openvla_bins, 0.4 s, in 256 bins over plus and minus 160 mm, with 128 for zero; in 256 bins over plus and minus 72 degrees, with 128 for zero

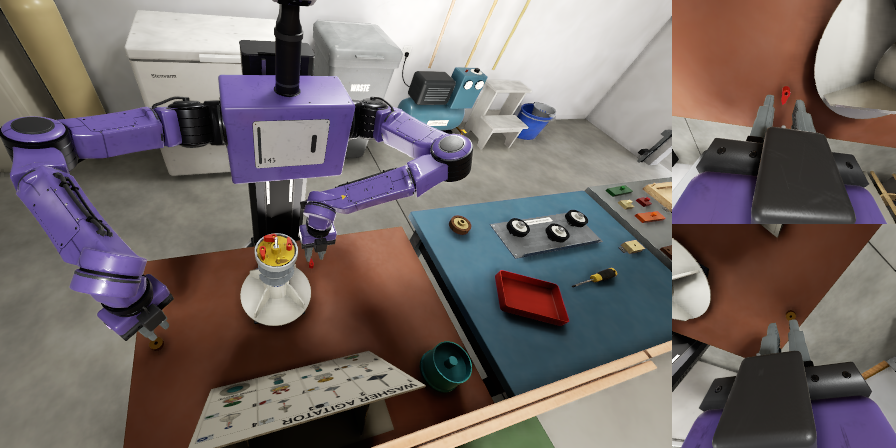R -355 203 599, -14 64 76, -53 60 -60, 17. L -65 92 919, -14 64 75, -95 13 -28, 29. Base. Camera 829, 15 -64 -75

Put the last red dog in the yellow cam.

124 132 128 128 127 126 46 126 131 132 128 128 128 78 128 128 128
